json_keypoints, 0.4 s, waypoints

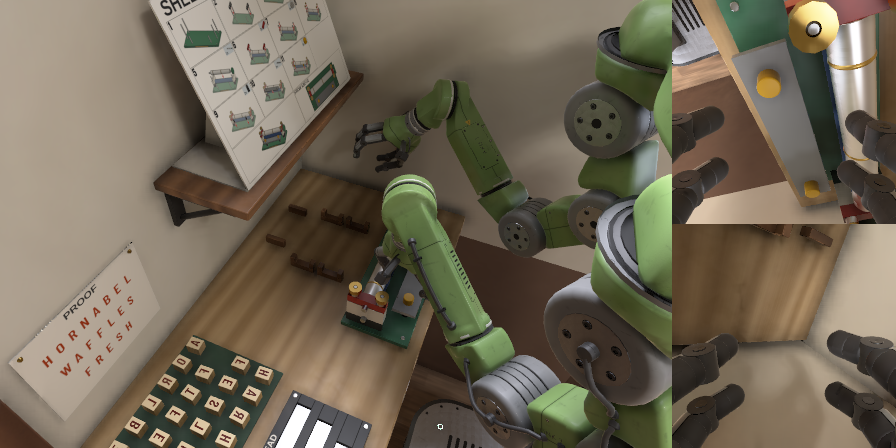R 508 -377 985, 64 -2 -77, 73 31 61, 53, tips 19 -35 146, 18 34 147, -18 35 146, -18 -35 147. L 320 -75 964, -5 -31 -95, 94 -34 6, 73, tips 18 45 146, 18 -45 147, -18 -45 147, -18 44 147. Base. Camera 253 525 1678, 25 -66 -71, -93 -37 2
{"right": {"points": [430.8, -374.5, 1076.9, 481.0, -387.8, 962.7, 534.9, -365.4, 1007.3], "thumb": [18.5, -35.0, 146.2], "index": [18.4, 34.4, 146.6], "middle": [-18.4, 34.7, 146.4], "ring": [-18.4, -34.8, 146.5]}, "left": {"points": [326.3, -37.9, 1078.0, 364.2, -90.6, 966.8, 276.6, -58.6, 961.1], "thumb": [18.1, 44.9, 146.3], "index": [18.4, -44.6, 146.7], "middle": [-18.4, -44.5, 146.6], "ring": [-18.4, 44.3, 146.7]}, "base": [0.0, 0.0, 0.000]}

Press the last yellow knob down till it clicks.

{"right": {"points": [430.8, -373.9, 1077.0, 480.8, -387.7, 962.6, 535.0, -365.1, 1007.4], "thumb": [18.5, -34.3, 146.3], "index": [18.4, 34.7, 146.7], "middle": [-18.4, 34.5, 146.4], "ring": [-18.4, -35.1, 146.5]}, "left": {"points": [335.4, 59.2, 1083.0, 379.1, 14.3, 971.1, 288.7, 23.6, 968.9], "thumb": [18.1, 43.9, 146.3], "index": [18.4, -43.7, 147.0], "middle": [-18.4, -43.5, 146.6], "ring": [-18.4, 43.3, 146.7]}, "base": [0.0, 0.1, 0.000]}
